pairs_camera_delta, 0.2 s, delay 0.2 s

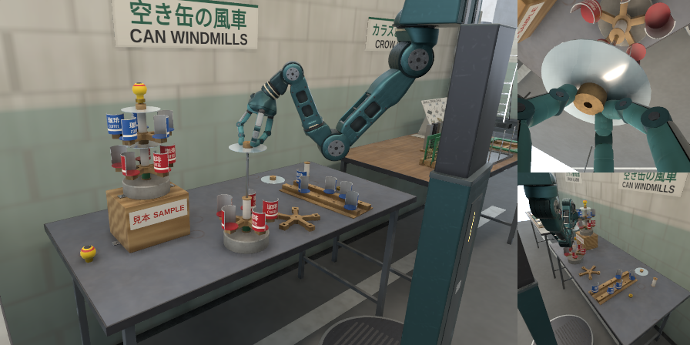R -17 -93 1179, -25 97 0, 87 22 -44, 17, tips 0 -40 155, 5 3 150, -4 2 150. Base. Camera 643, 2 -95 -32

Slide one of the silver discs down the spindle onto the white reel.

position x=-1 y=+7 z=+2 rotation rx=+0.5 ry=+0.0 rz=-0.1 grip=-15 thumb thumb_x=+0 thumb_y=+6 thumb_z=-1 index index_x=-5 index_y=-3 index_z=-3 middle middle_x=+5 middle_y=-3 middle_z=-3
